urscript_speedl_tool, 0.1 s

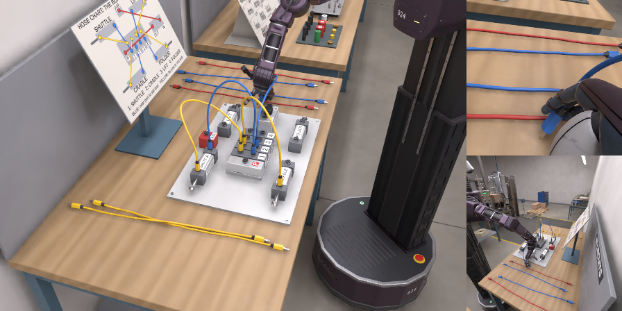R 76 943 1475, -43 87 22, 65 13 75, 81, tips 13 -11 103, 17 80 106, 3 90 105, -10 90 102, -23 87 86. Base. Camera 1839, 0 64 77, 100 1 0

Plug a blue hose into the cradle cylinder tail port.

speedl(in_tool([0.000, 0.000, 0.000, 0.00, 0.00, 0.00]), a=5)
rq_move(2)
set_thumb([0.000, 0.000, 0.000])
set_index([0.000, 0.000, 0.000])
set_middle([0.000, 0.000, 0.000])
set_ring([0.000, 0.000, 0.000])
set_little([0.000, 0.000, 0.000])
set_base([0.000, 0.000, 0.00])
